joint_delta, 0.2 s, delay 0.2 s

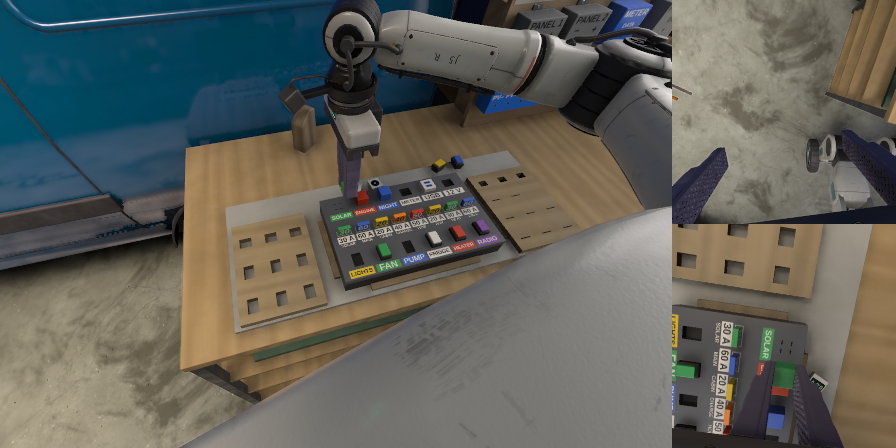R joints 78 47 -76 101 -97 97 154, 468 -235 100, -1 -1 -100, 98 -21 -1, 21. L joints 121 79 -92 111 -73 114 -133, 350 400 276, 0 0 -100, 20 -98 0, 128. Torso joints 286. Base. Head -28 53. Camera 135 -34 505, 53 -28 -80, -47 -88 0

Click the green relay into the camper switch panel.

R492474482489487477516479 L501500501499501501500500 T499 B500500500 E500500
